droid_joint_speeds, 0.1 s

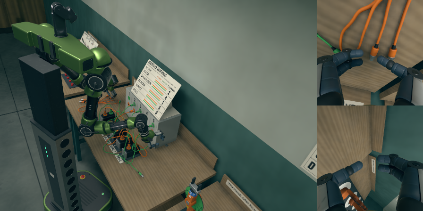R joints 58 -18 132 -1 -96 -30, 319 -532 235, 66 -50 -57, 57 -17 81, 30, tips 0 -24 129, 12 22 130, -12 23 130. L joints -1 30 47 -40 -72 -76, 659 272 36, 15 -4 -99, 3 100 -4, 28, tips 0 23 130, 12 -22 130, -12 -22 131. Torso joints 763. Base. Camera -679 -1086 1359, 69 42 -59, 59 -80 11

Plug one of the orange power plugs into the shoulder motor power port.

[0.00, 0.00, 0.00, 0.00, 0.00, 0.00, 0.76, 0.000, 0.000, 0.000, 0.000, 0.000, 0.000, 0.000, 0.000, 0.000, 0.00, 0.00, 0.00, 0.00, 0.00, 0.00, 0.78, 0.000, 0.000, 0.000, 0.000, 0.000, 0.000, 0.000, 0.000, 0.000, 0.000, 0.000, 0.000, 0.00]
